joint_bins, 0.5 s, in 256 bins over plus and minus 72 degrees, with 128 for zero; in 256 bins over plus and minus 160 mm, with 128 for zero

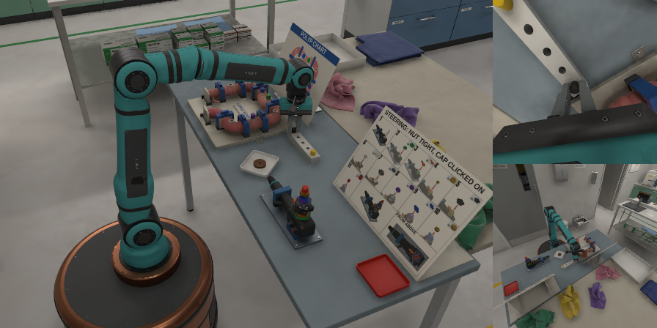R joints 19 2 105 0 73 -67, 632 -201 892, -1 0 -100, -74 67 0, 17. Base. Camera -420 -1108 1848, 52 58 -63, 74 -67 0

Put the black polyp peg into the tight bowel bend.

125 120 125 128 139 141 0 128 128 128
